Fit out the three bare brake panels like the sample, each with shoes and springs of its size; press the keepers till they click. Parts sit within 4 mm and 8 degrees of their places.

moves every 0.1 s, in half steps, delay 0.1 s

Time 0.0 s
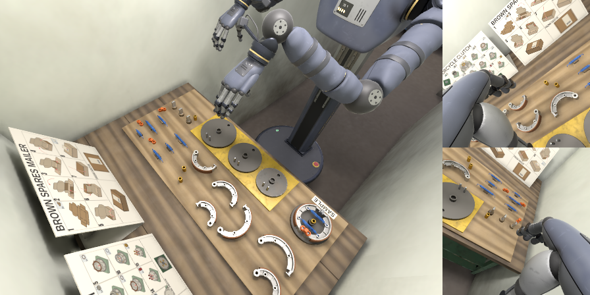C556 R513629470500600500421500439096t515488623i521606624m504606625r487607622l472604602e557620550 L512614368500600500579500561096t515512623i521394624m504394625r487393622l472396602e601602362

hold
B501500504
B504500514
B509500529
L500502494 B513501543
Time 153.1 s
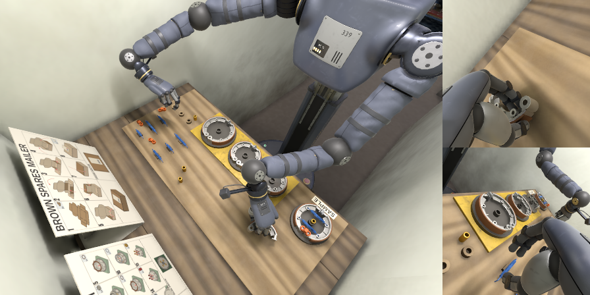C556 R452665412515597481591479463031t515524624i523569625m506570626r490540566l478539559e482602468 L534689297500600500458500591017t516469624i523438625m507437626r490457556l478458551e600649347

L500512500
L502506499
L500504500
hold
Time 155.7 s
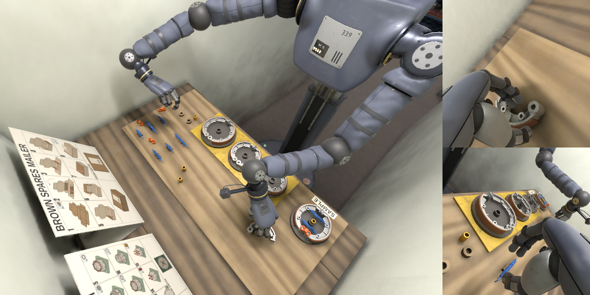C556 R452664412515597481591479463031t515524624i523569625m506570626r490540566l478539559e482602468 L534687297500600500459500591036t515479625i523428625m506427626r490460566l478461560e600649347

L503486501500536500500e534508482
L502492499500546500500e547510477
L502492499500552500500
L500492500500554500500e555504470
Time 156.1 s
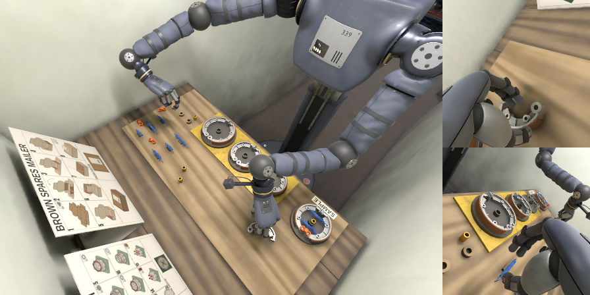C556 R452664412515597481591479463031t515524624i523569625m506570626r490540566l478539559e483602468 L534683297500600500481500598036t515479625i523428625m506427626r490460566l478461560e607650343

L500490500500554500500e554498463
L502492499500554500500e553496466
L501492502500554500500e550496469
L500492500500554500500
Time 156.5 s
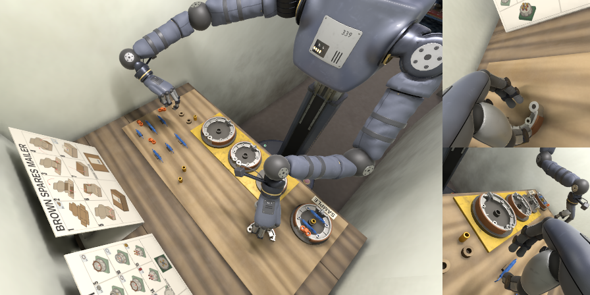C556 R452665412515597481591479463031t515524624i523569625m506570626r490540566l478539559e483602468 L534681297500600500522500598036t515479625i523428625m506427626r490460566l478461560e618650336

L500492500503554501500
L502492499503554501500
L502490499500554500500
L502492499500554500500
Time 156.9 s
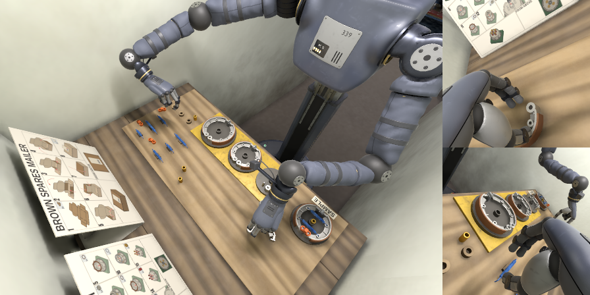C556 R452664412515597481591479463031t515524624i523569625m506570626r490540566l478539559e482602468 L534680297500600500559500581036t515479625i523428625m506427626r490460566l478461560e627648329

L500490500501554502500
L500490500501554502500
L500490500500554500500
L502492499500554500500
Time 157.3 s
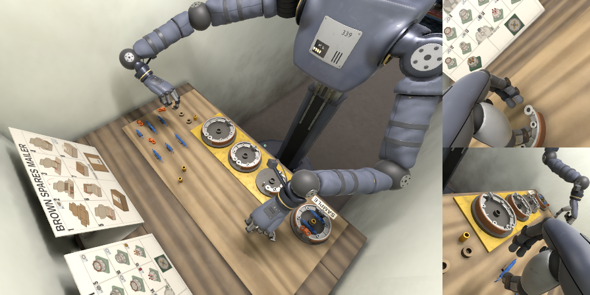C556 R452664412515597481591479463031t515524624i523569625m506570626r490540566l478539559e482602468 L534678297500600500586500551036t515479625i523428625m506427626r490460566l478461560e634643322

L502492499500554500500
L502492499500554500500
L503492501502554499500
L503496503503556501500
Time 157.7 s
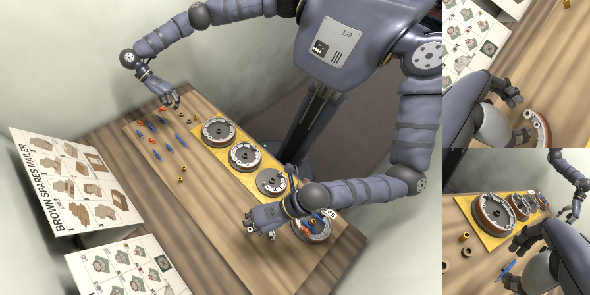C556 R452664412515597481591479463031t515524624i523569625m506570626r490540566l478539559e482602468 L535676297500600499599500513036t515479625i523428625m506427626r490460566l478461560e636637315

L505500502501556502500
L504504500500554500500
L503506501500554500500
L501508502500554500500
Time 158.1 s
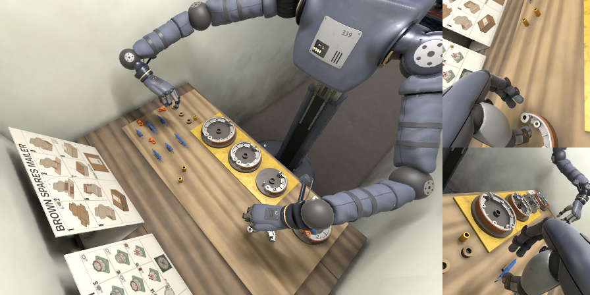C556 R452664412515597481591479463031t515524624i523569625m506570626r490540566l478539559e482602468 L536676297500600500596500473036t515479625i523428625m506427626r490460566l478461560e633632311

L501508502500556500500
L502508499500556500500
L500508500500554500500
L500508500500554500500
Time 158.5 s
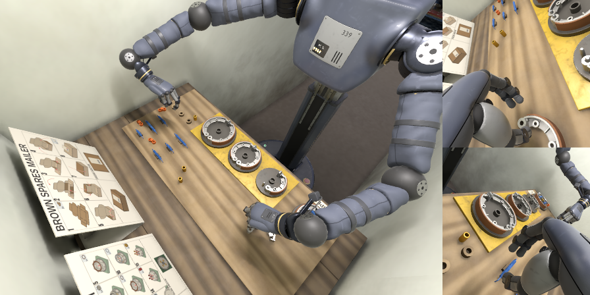C556 R452664412515597481591479463031t515524624i523569625m506570626r490540566l478539559e482602468 L536678297500600500577500436036t515479625i523428625m506427626r490460566l478461560e625629309

L500508500500554500500
L500508500500552500500
L500506500498546501500
L500508500498536501500
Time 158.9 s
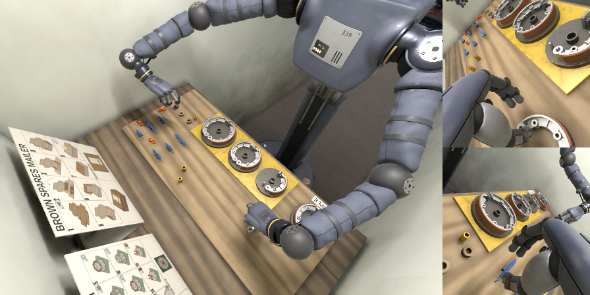C556 R452664412515597481591479463031t515524624i523569625m506570626r490540566l478539559e482602468 L536680297500600501546501411036t515479625i523428625m506427626r490460566l478461560e613625309

L502514499500524500500
L503514501499512498500
L500508500
L500502500500500500500
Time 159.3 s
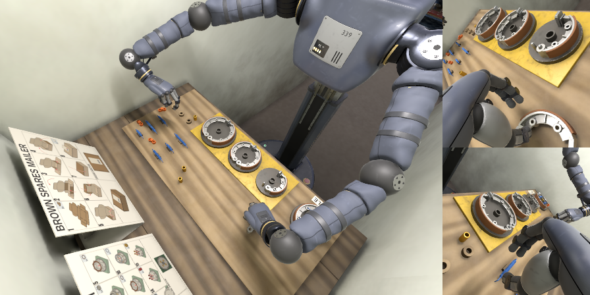C556 R452665412515597481591479463031t515524624i523569625m506570626r490540566l478539559e482602468 L536682297500600500528500404036t515479625i523428625m506427626r490460566l478461560e606623310

hold
hold
L501514502500502500500
L501528502500504500500
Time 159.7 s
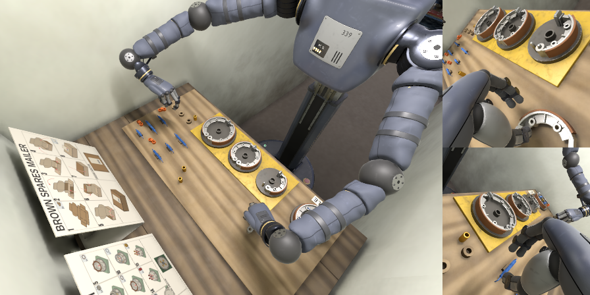C556 R452664412515597481591479463031t515524624i523569625m506570626r490540566l478539559e482602468 L536682297500600500528500404036t515479625i523428625m506427626r490460566l478461560e606623310

L500534500500504500500
L500530500
L500528500500502500500
L502526499
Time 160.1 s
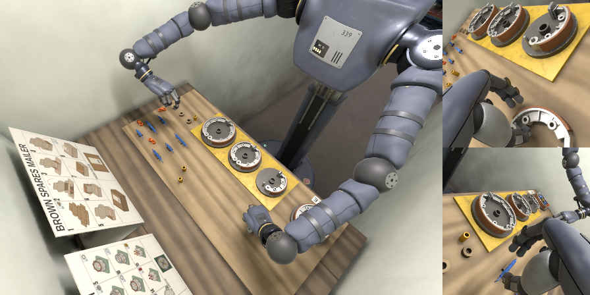C556 R452665412515597481591479463031t515524624i523569625m506570626r490540566l478539559e482602468 L536688298500600500526500403036t515479625i523428625m506427626r490460566l478461560e603624312

L500520500
L501516502
L500510500
hold
